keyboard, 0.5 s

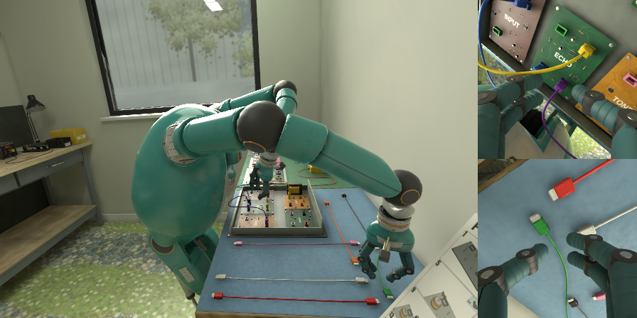R 301 456 510, 0 99 15, -84 -8 53, 19, tips 0 -18 145, 12 18 147, -12 18 147. L 41 406 914, -23 89 38, 29 44 -85, 31, tips 0 25 145, 12 -23 147, -12 -23 146. Base. Camera 501, -2 28 96, 100 8 0

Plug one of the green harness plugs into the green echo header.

R> f2 s12 k7 q16 l2 L> x1
